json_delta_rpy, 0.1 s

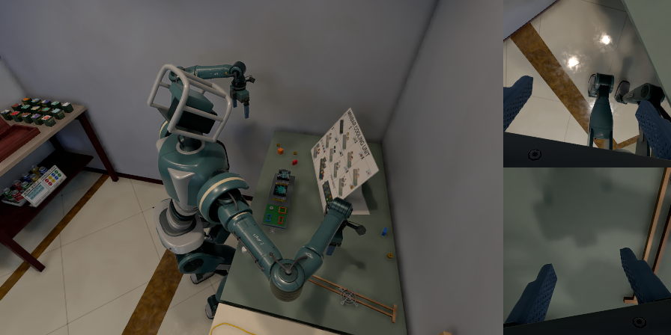R 347 -440 100, -1 0 -100, -64 -77 1, 69. L 385 288 280, 0 0 -100, 0 -100 0, 110. Base. Camera -155 -761 1011, 35 63 -69, 86 -51 -2

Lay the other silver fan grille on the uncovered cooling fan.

{"right": {"position": {"x": -4.7, "y": -22.6, "z": -2.4}, "rotation": {"roll": 0.1, "pitch": 0.0, "yaw": 0.6}}}
